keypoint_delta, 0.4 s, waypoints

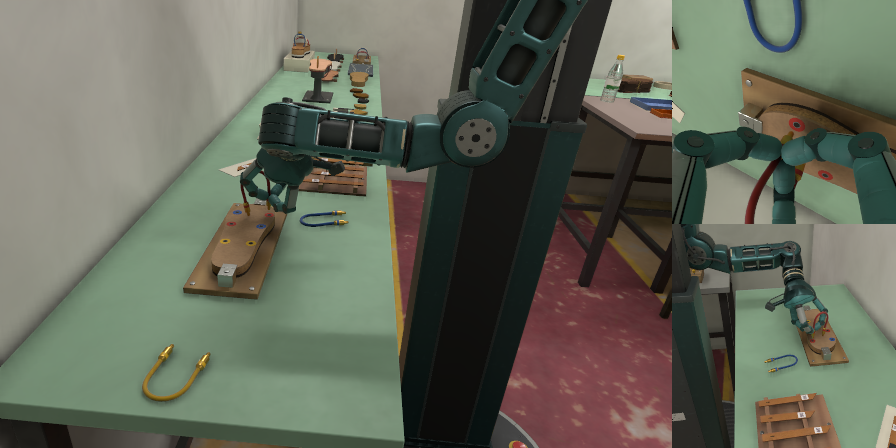R -101 394 839, -30 87 39, -43 25 -87, 5, tips 0 -11 138, 6 4 135, -11 7 138. Base. Camera 458, 3 46 89, 100 -6 0

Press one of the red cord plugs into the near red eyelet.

R502512502494501494498498501t500505497i496498498m507496495 B500500500
